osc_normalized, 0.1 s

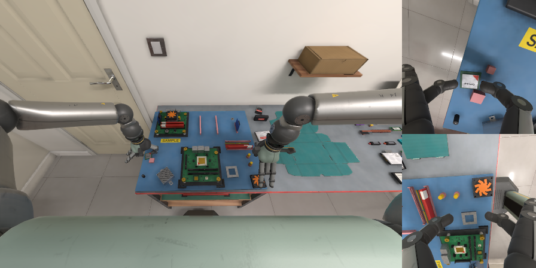R 373 -254 133, 0 0 -100, -100 -3 0, 56, tips 0 -38 135, 23 101 131, 0 36 136, -23 102 129. L 470 297 21, -1 4 -100, 25 -97 -4, 37, tips 0 28 129, 23 -100 131, 0 -26 131, -23 -103 129. Base. Head 0 54. Camera 128 0 692, 58 0 -81, 0 -100 0

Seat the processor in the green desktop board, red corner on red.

[0.000, 0.000, 0.000, 0.000, 0.000, 0.000, 0.11, 0.000, 0.000, 0.000, 0.000, 0.000, 0.000, 0.000, 0.000, 0.000, 0.000, 0.000, 0.000, 0.000, -0.001, -0.021, 0.000, 0.000, 0.000, 0.41, 0.000, 0.000, 0.000, 0.000, 0.000, 0.000, 0.000, 0.000, 0.000, 0.000, 0.000, 0.000, 0.000, 0.000, 0.000, 0.000, 0.000]
